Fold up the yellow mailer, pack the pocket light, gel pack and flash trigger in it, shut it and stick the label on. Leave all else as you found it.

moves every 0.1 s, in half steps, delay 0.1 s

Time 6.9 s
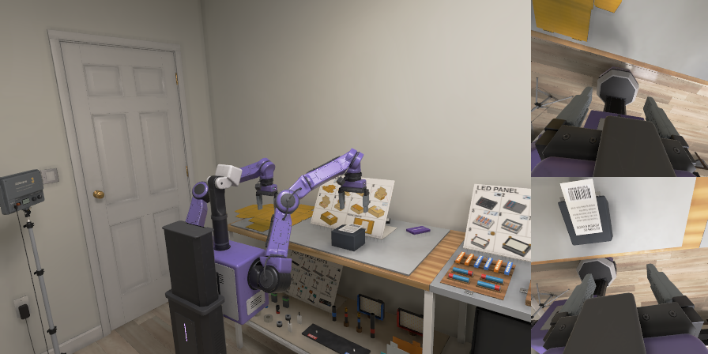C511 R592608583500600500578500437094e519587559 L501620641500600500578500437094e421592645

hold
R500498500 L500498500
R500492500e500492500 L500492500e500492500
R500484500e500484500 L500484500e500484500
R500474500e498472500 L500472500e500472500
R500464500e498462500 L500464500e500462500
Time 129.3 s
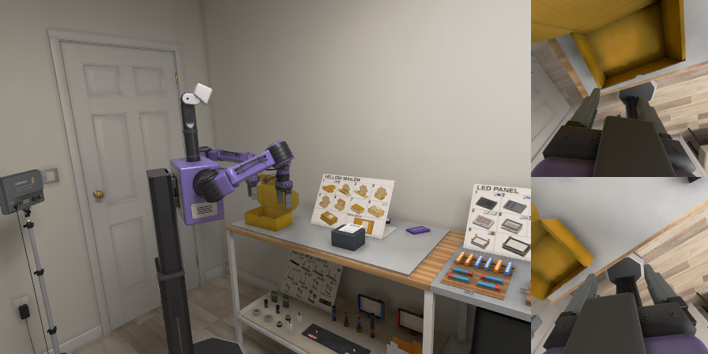C511 R522617646500600500535500406084e514540565 L482617698500600500526500404068e413556745

B496500413
B496500411
L500500498 B496500410
B496500409
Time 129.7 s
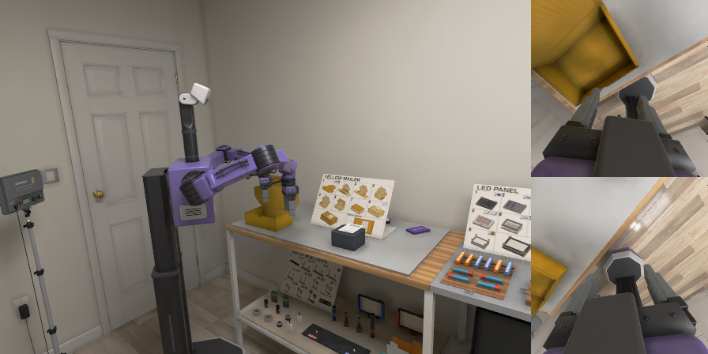C511 R526617617500600500511500401084e498540540 L499617677500600500502500400068e444556739

B496500408
B496500408
B496500408
B496500409
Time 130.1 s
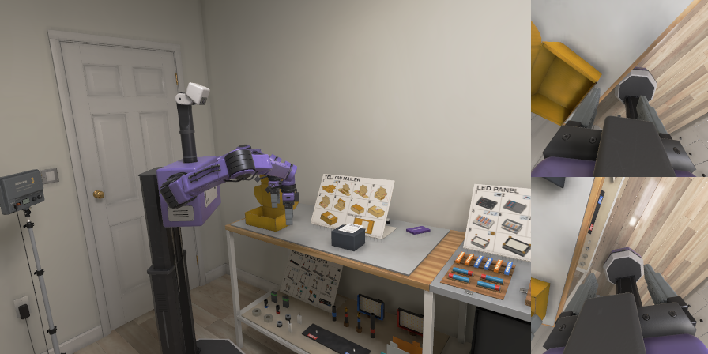C511 R523617586500600500486500401084e476540519 L512617651500600500477500403068e474556725

B496500410
B496500413
B496500415
B496500418
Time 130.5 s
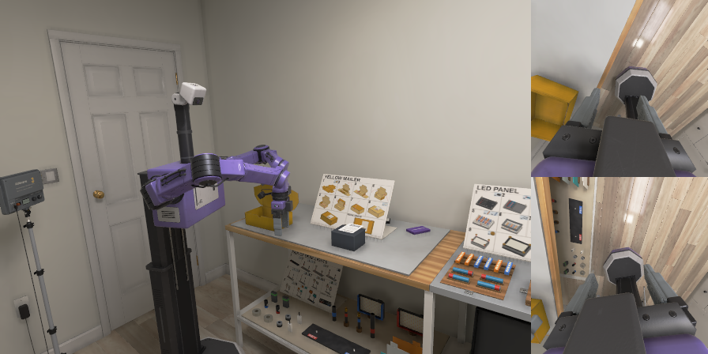C511 R512617558500600500461500408084e450540505 L518617623500600500453500412068e500556705

B496500421
B496500425
B497500429
L500500502 B497500434
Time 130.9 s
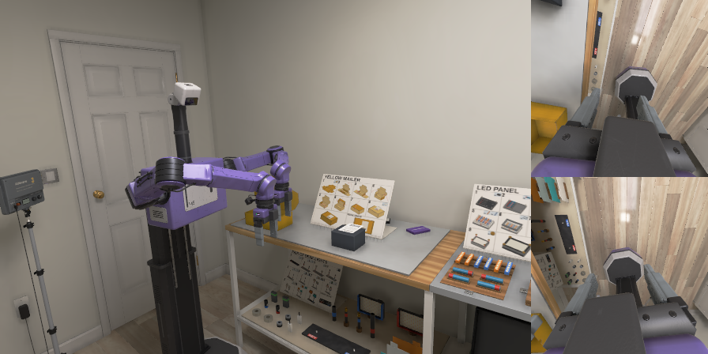C511 R496617536500600500442500419084e424540498 L517617598500600500435500424068e517556682

B497500439
B497500444
B498500449
B498500455
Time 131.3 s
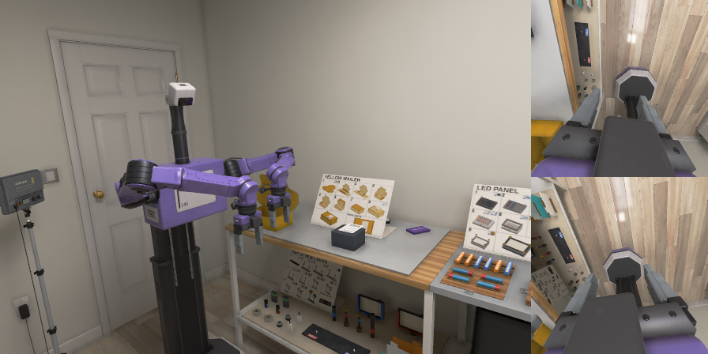C511 R480617521500600500428500430084e403540497 L512617579500600500422500437068e527556661

B498500461
R502500502 L500500502 B498500467
B499500474
B499500480
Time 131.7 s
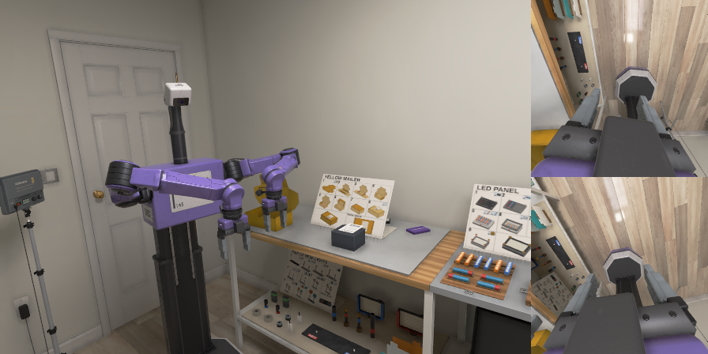C511 R469617513500600500421500439084e390540498 L507617567500600500415500447068e532556647

L502500502 B499500487
R502500502 L502500502 B499500493
B496500499
B486500501
